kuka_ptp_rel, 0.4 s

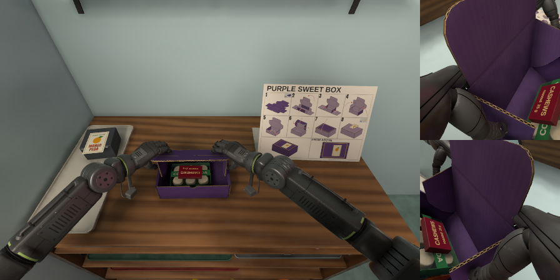R joints 27 36 -46 103 51 -23 -10, 543 -42 980, 41 41 -82, 53 63 57, 61, tips 12 3 105, 17 77 106, 4 77 105, -10 77 102, -23 78 91. L joints 14 42 -28 105 68 -26 -28, 545 150 981, 45 -35 -82, -59 58 -57, 44, tips 12 -12 104, 18 -71 105, 4 -66 105, -10 -63 102, -23 -65 92. Torso joints 827. Base. Camera 134 -1 1498, 69 -1 -72, -1 -100 0

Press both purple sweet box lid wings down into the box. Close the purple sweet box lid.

R: PTP_REL {A1 6.84, A2 8.37, A3 -12.31, A4 -1.48, A5 28.82, A6 9.06, A7 -20.05}
R: GRIP(80.6)
R: SET_thumb({thumb_x -0.2, thumb_y -10.6, thumb_z -2.5})
R: SET_index({index_x 0.6, index_y 12.6, index_z -2.7})
R: SET_middle({middle_x 0.0, middle_y 8.9, middle_z 0.1})
R: SET_ring({ring_x 0.0, ring_y 8.8, ring_z 0.0})
R: SET_little({little_x -0.7, little_y 6.2, little_z -2.9})
L: PTP_REL {A1 -4.57, A2 8.05, A3 3.46, A4 3.47, A5 4.94, A6 3.45, A7 1.39}
L: GRIP(0.0)
L: SET_thumb({thumb_x 1.5, thumb_y -18.9, thumb_z -5.0})
L: SET_index({index_x -0.2, index_y 16.2, index_z -3.6})
L: SET_middle({middle_x 0.0, middle_y 10.4, middle_z -1.9})
L: SET_ring({ring_x 0.0, ring_y 3.6, ring_z 0.1})
L: SET_little({little_x 0.1, little_y 3.0, little_z 0.0})
